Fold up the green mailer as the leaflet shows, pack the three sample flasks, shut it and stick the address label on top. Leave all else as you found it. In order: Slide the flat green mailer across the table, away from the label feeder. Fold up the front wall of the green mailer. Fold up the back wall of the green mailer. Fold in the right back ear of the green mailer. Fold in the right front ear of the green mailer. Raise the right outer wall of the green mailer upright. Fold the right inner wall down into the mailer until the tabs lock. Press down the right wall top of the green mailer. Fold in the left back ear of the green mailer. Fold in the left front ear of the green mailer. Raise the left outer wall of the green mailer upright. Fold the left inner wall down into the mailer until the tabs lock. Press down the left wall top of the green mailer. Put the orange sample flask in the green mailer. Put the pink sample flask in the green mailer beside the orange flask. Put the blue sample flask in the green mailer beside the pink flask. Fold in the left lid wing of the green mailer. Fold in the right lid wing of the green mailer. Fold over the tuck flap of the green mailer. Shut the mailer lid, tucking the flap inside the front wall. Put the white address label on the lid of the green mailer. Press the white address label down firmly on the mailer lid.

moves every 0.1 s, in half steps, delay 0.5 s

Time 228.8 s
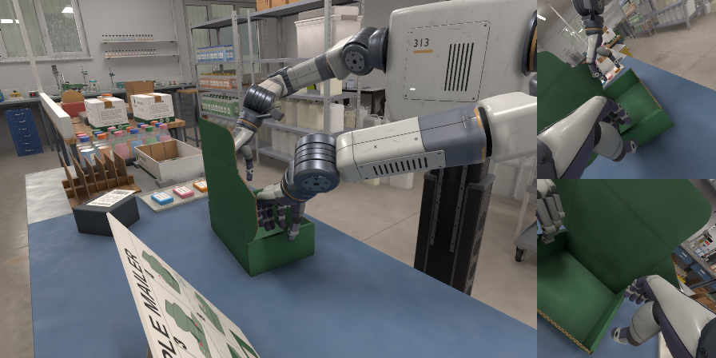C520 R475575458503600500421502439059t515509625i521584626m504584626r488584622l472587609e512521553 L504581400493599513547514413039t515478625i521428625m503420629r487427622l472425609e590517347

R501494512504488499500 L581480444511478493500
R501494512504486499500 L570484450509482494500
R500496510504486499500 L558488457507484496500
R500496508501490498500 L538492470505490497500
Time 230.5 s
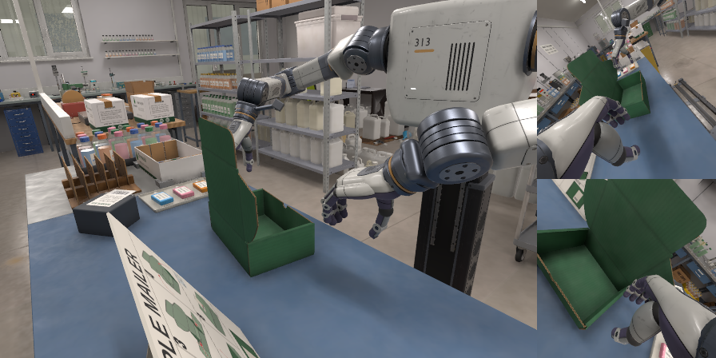C520 R476571463504600505436507424060t515509625i521584626m504584626r488585622l472587609e517522557 L535568378495597524570521432049t515485624i521421625m504422625r487421622l472419609e629507327

hold
hold
Re504512499
Re511536493
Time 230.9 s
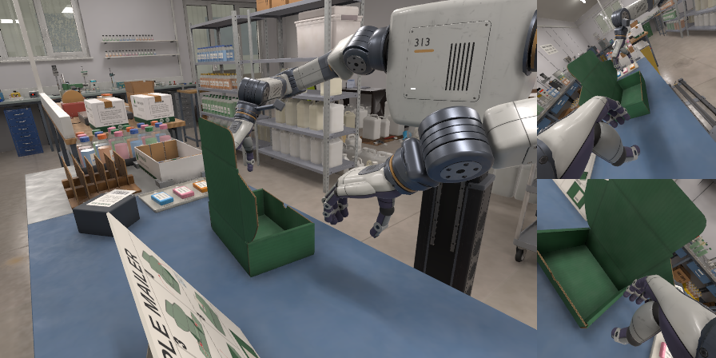C520 R477571463504600505436507424060t515509625i521584626m504584626r488585622l472587609e518522557 L535567378495597524570521432049t515485624i521421625m504422625r487421622l472419609e629506327

Re514550489
Re515554486
hold
hold
hold
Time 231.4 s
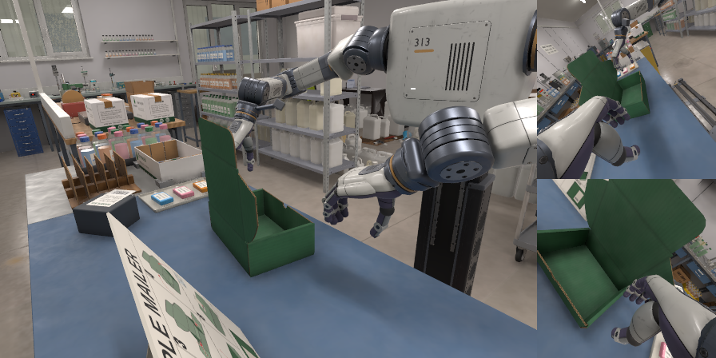C520 R477571463504600505436507424060t515509625i521584626m504584626r488585622l472587609e518523557 L535567378495597524570521432049t515485624i521421625m504422625r487421622l472419609e629507327

B500498498
B498490489
B496476473
B495461456
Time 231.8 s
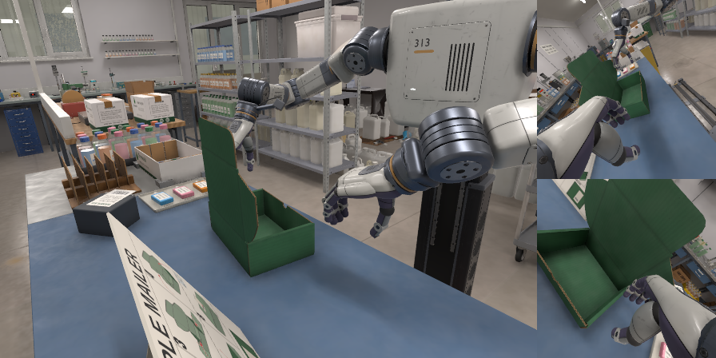C520 R477571463504600505436507424060t515509625i521584626m504584626r488585622l472587609e521532555 L535567378495597524570521432049t515485624i521421625m504422625r487421622l472419609e629507327

B494448442
B495442434
B497439432
B500442434
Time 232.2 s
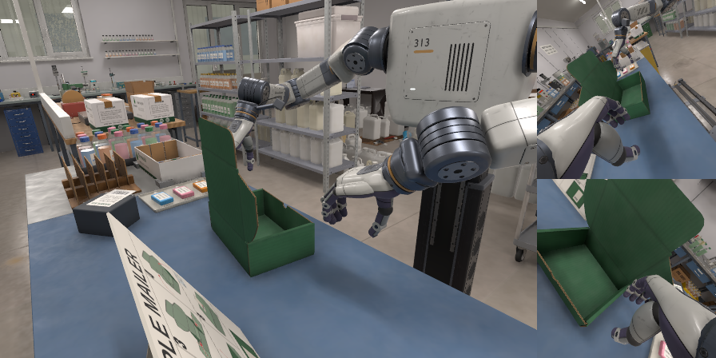C520 R476571465504600505435507424060t515509625i521584626m504584626r488585622l472587609e521532558 L534568379495597525570521432049t515485624i521421625m504422625r487421622l472419609e627507328

B503450443
B505462455
B504476472
R504496491502500500500 B501490488
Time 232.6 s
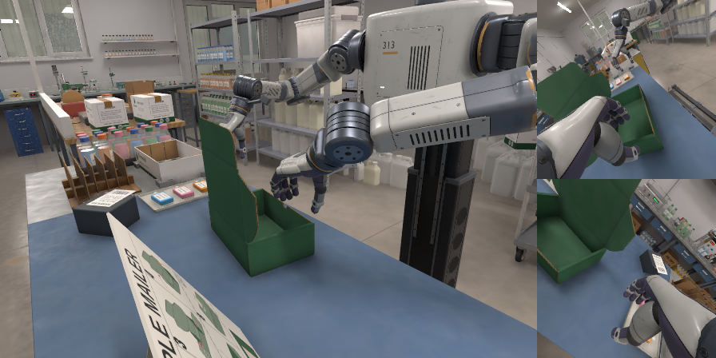C520 R466571503505600504424507435060t515509625i521584626m504584626r488585622l472587609e525532587 L510568410499597525558521422049t515485624i521421625m504422625r487421622l472419609e595507344

hold
hold
hold
hold
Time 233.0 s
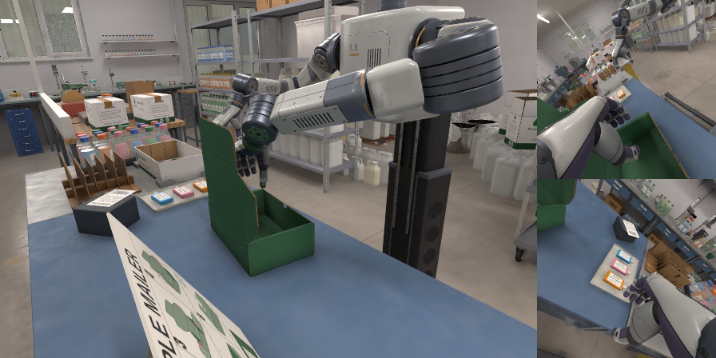C520 R459572544506600503414506449060t515509625i521584626m504584626r488585622l472587609e532532616 L487567445503597524544520413049t515485624i521421625m504422625r487421622l472419609e559507365

L495500505
hold
hold
hold
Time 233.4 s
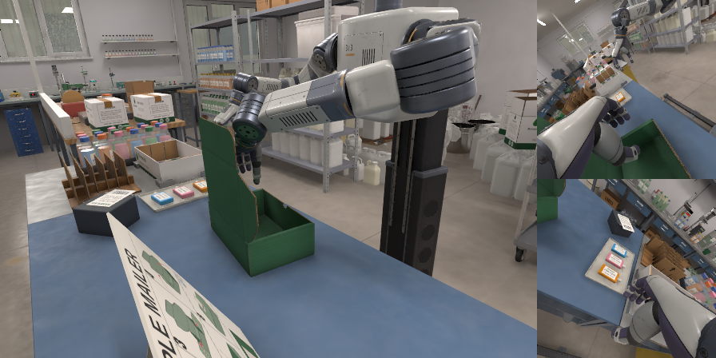C520 R460571548506600503413507451060t515509625i521584626m504584626r488585622l472587609e533532620 L486567448503597525543521412049t515485624i521421625m504422625r487421622l472419609e555507368

hold
hold
R482514476500498500500 L515498476501492498500
R465528449500494498500 L533498449504484493500
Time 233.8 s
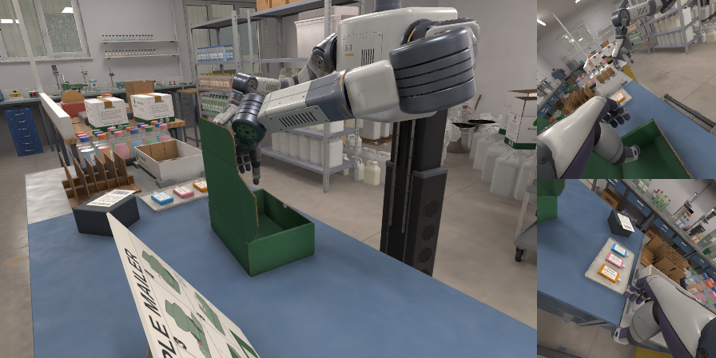C520 R459571549506600503413507451060t515509625i521584626m504584626r488585622l472587609e533531620 L485567448504597525543521412049t515485624i521421625m504422625r487421622l472419609e555507368

R454534435501494498500e408474477 L543498430506478492500
R455532439501496498500e433532459 L541500433506478492500
R455532441500496500500e453580439 L540498435504480493500
R454538435500494500500e455594424 L543496432504478491500
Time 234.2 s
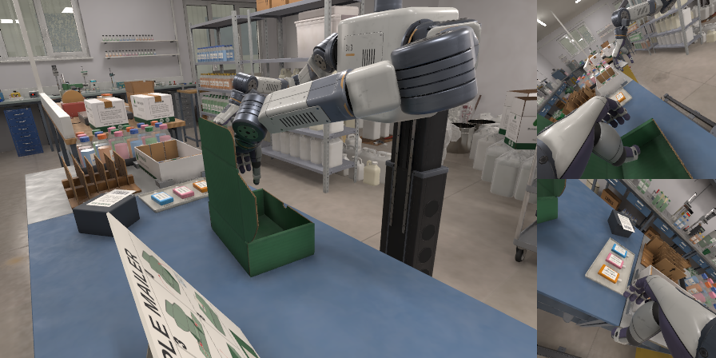C520 R460571548506600503413507451060t515509625i521584626m504584626r488585622l472587609e533531620 L485567448504597525543521412049t515485624i521421625m504422625r487421622l472419609e555507368

R445542427502492500500e448586412 L551496420506474490500
R444542421501490498500 L558498406507470488500
R449536426501492498500 L561500401507468488500
R467526446 L561498403507468488500
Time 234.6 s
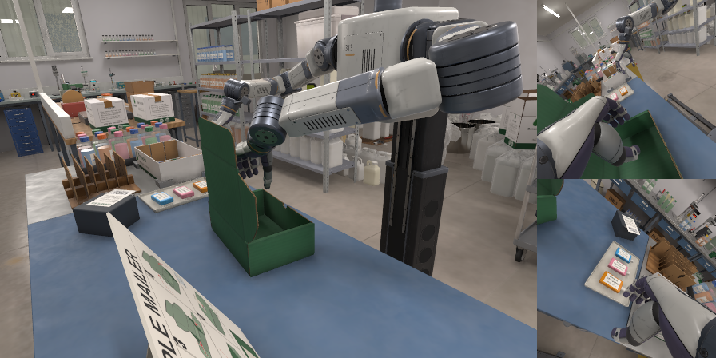C520 R452577538507600505415509448060t515509625i521584626m504584626r488585622l472587609e519529616 L492567437504596528554522419049t515485624i521421625m504422625r487421622l472419609e568506362

R484514475500498502500 L562496407505470488500
L561494409505470488500
L559496410505470488500
L554498415506472490500
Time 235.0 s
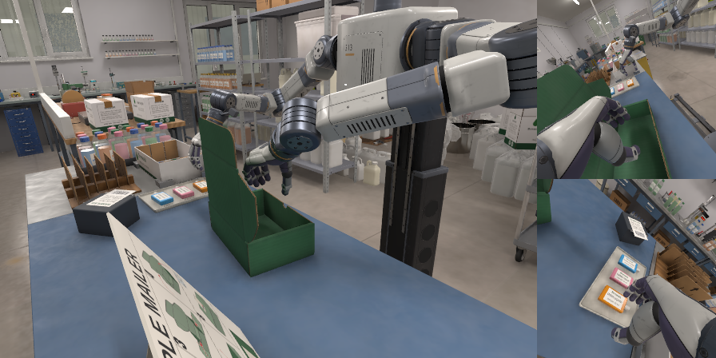C520 R442585525509599505418510444060t515509625i521584626m504584626r488585622l472587609e509546600 L501566422505594533568521430049t515485624i521421625m504422625r487421622l472419609e585504357

L545498423506476490500
L533500447504484493500
hold
L503500495
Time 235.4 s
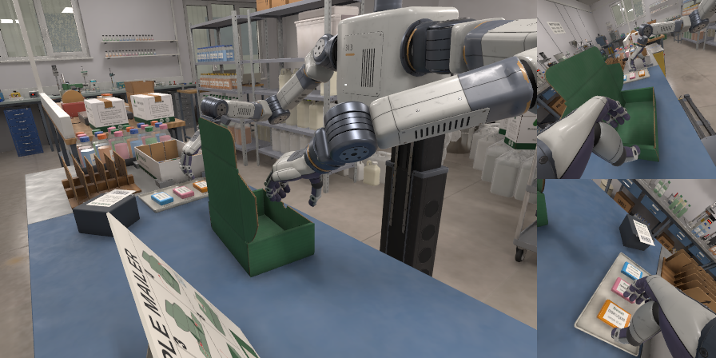C520 R437588517509599506419510442060t515509625i521584626m504584626r488585622l472587609e505550592 L513565404505592538583518447049t515485624i521421625m504422625r487421622l472419609e606503356

hold
hold
R500526500 L480504484510488500500
R500552500 L462506470520474497500
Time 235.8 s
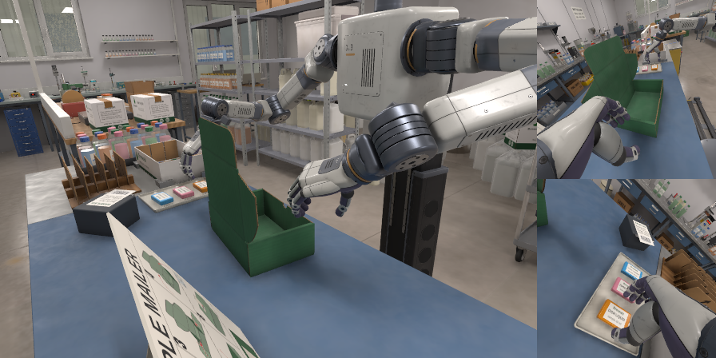C520 R438588518508599506419510442060t515509625i521584626m504584626r488585622l472587609e505550592 L522565389503591542592514462049t515485624i521421625m504422625r487421622l472419609e619501358

R500566500500498498500 L449508461526466496500
R498554500t500505500i500495500m500494500r500494500l500492500 L448508461526466496500
R500534500t500511500i500489500m500489500r500489500l500488500 L448508463526466496500
R500516500t500511500m500493500r500490500l500494500 L450508463526466496500
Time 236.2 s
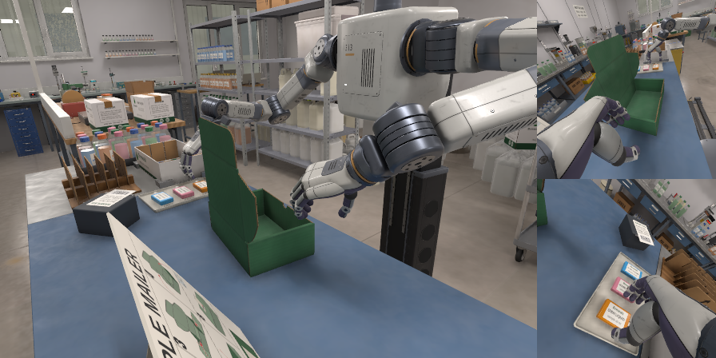C520 R437588518508599506419510442060t515509625i521584626m504584626r488585622l472587609e505550592 L523565389504590543592514463049t515485624i521421625m504422625r487421622l472419609e620501358

Rt500506499i500498499m500498499l500496500 L450508463526466496500
Rt501513497i499495498m500497499r500496500l500496500 L448510461525466494500
Rt501521495i499490498m500495499r500497499 L446510464525464494500
R502504500501498498500t501522495i500488498m500494499r500496499 L448510463526466496500
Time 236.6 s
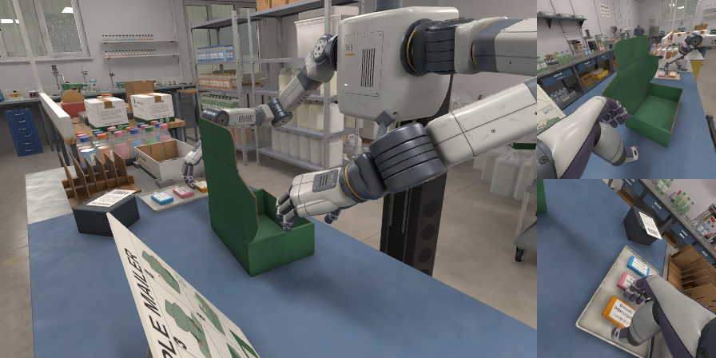C520 R437598518509599506420511441058t515510625i521583626m504583626r488583622l472585609e507553591 L514566383496583556597516483049t515485624i521421625m504422625r487421622l472419609e615503357

R502472501501488498500t501522495i500487498m500493499l500498500 L450510463526466496500
R502436500501474498500l500498500 L448510465526466496500
R504408493501462498500t501519495m501493499l500496500 L448508465524466496500
R514406482500458498500t501515497i500492499m500495500 L455506467522468497500
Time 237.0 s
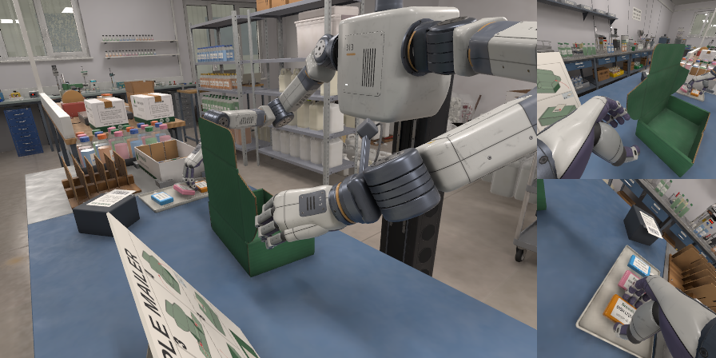C520 R437599518507600505420509441042t515518624i521576625m504575625r488574622l472576609e508553591 L504567376485572567599513508049t515485624i521421625m504422625r487421622l472419609e609506357

R530424464500458500500t501511498i500494500m500497500r500499500 L472504478516478496500
R543442449500458500500t501508499i500496500m500498500
R558462431500456500500t501505499i500498499r500500501
R563474421500458498500t501503499i500499499m500499499
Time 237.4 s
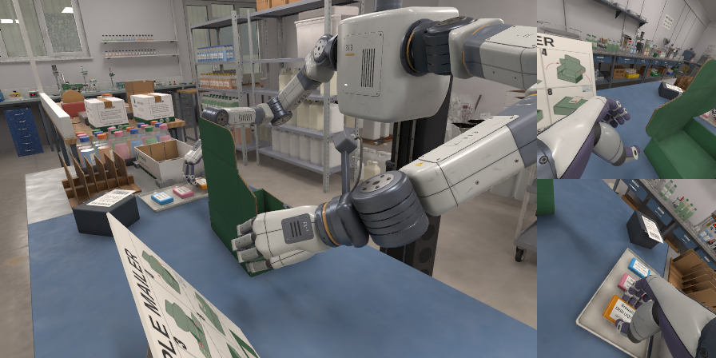C520 R437594518508599507424510435034t515523624i521572625m504572625r487572621l472572609e506551592 L493568369471560574594506533049t515485624i521421625m504422625r487421622l472419609e603509356

R568484416500458498500t500502500m500499500r500499500 L500500500
R571486411500458500500t500501500
R573486411500456500500t499498500i500501500m500501500r500502499l500506500
R573488411500456500500t499497500i500501501r500502500
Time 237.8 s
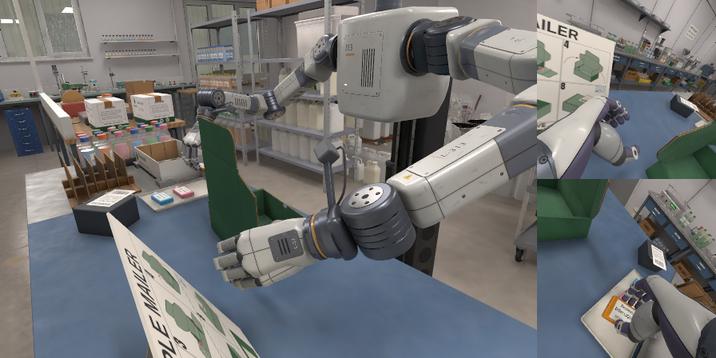C520 R442579512506599509446511417034t515523624i521572626m504572625r487572621l472569609e500545592 L487569364460553575588500547049t515485624i521421625m504422625r487421622l472419609e600511357

R569488410500458498500m500501500
R565492409500458498500
R560496406500458500500
R555500403500458500500
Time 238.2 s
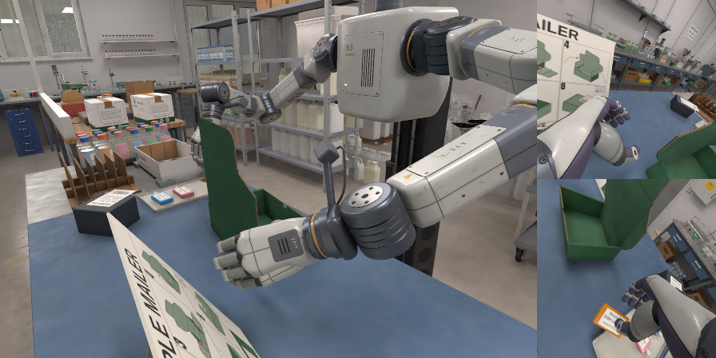C520 R455575496503599510472511405032t516524624i521571625m504571625r487571622l472569609e495548583 L487569364460553575588500547049t515485624i521421625m504422625r487421622l472419609e600511357

R546506399500458500500
R537512397500458498500
R529520397498460500500
R524526402498462500500
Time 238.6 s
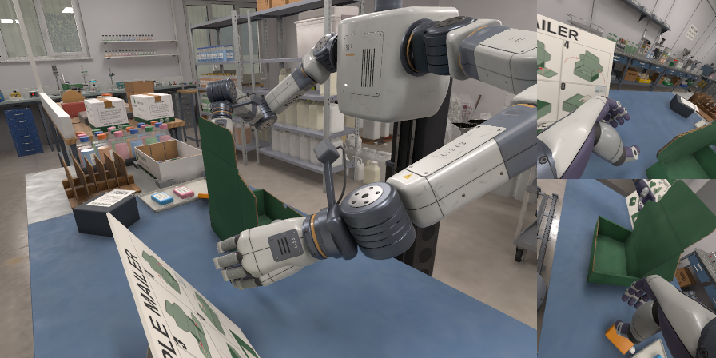C520 R468572478500599511500511401036t515521624i521573626m504573625r487573622l472575609e490551569 L487569364460553575588500547049t515485624i521421625m504422625r487421622l472419609e600511357

R514542429498474500500
R503552462500486500500
R497540488
hold
